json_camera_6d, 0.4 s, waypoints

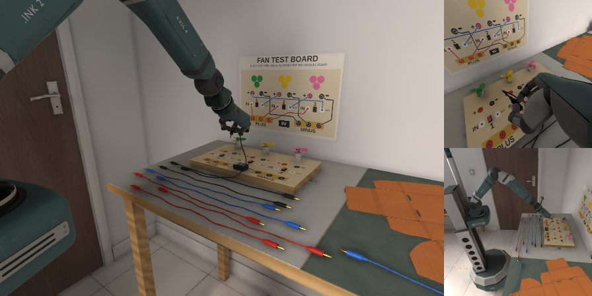R 33 -50 886, -22 52 82, 97 23 11, 0, tips 19 36 107, 19 56 108, 6 45 62. Base. Camera 364, -3 -95 -31
{"arm": {"position": [0.033, -0.050, 0.886], "rotation": [0.131, -0.822, 0.555, 0.967, 0.229, 0.110], "gripper": 0.000, "thumb": [0.019, 0.036, 0.107], "index": [0.019, 0.056, 0.108], "middle": [0.006, 0.045, 0.062]}, "base": [0.000, 0.000, 0.000]}

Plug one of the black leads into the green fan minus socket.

{"arm": {"position": [0.026, -0.067, 0.928], "rotation": [0.011, -0.920, 0.392, 0.987, 0.073, 0.145], "gripper": 0.000, "thumb": [0.019, 0.041, 0.105], "index": [0.020, 0.049, 0.104], "middle": [0.006, 0.044, 0.063]}, "base": [0.000, 0.000, -0.001]}
